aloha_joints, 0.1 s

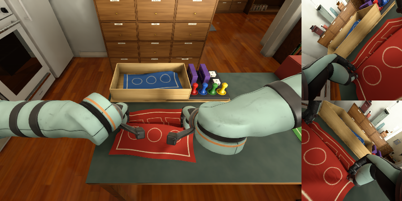R joints 131 61 -110 136 -148 82 -89, 487 -104 28, 1 0 -100, 100 -1 1, 0, tips 10 37 102, 17 46 104, 3 52 105. L joints 87 53 -61 131 89 -122 131, 502 85 25, 1 0 -100, -100 1 -1, 0, tips 15 -37 102, 19 -49 105, 3 -48 104. Torso joints 94. Base. Head 0 28. Camera 266 0 402, 67 0 -75, 0 -100 0
[1.519, 0.927, -1.059, 2.286, 1.546, -2.127, 2.284, 0.00, 0.015, -0.037, 0.102, 0.019, -0.049, 0.105, 0.003, -0.048, 0.104, 2.282, 1.058, -1.921, 2.376, -2.587, 1.439, -1.560, 0.00, 0.010, 0.037, 0.102, 0.017, 0.046, 0.104, 0.003, 0.052, 0.105, 0.094, 0.000, 0.000, 0.000, 0.002, 0.488]

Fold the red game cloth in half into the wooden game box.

[1.546, 0.937, -1.046, 2.280, 1.590, -2.125, 2.273, 0.00, 0.017, -0.061, 0.088, 0.017, -0.030, 0.096, 0.004, -0.039, 0.100, 2.307, 1.073, -1.902, 2.361, -2.525, 1.433, -1.596, 0.00, 0.016, 0.061, 0.089, 0.016, 0.029, 0.095, 0.004, 0.040, 0.100, 0.094, 0.000, 0.000, 0.000, 0.002, 0.488]
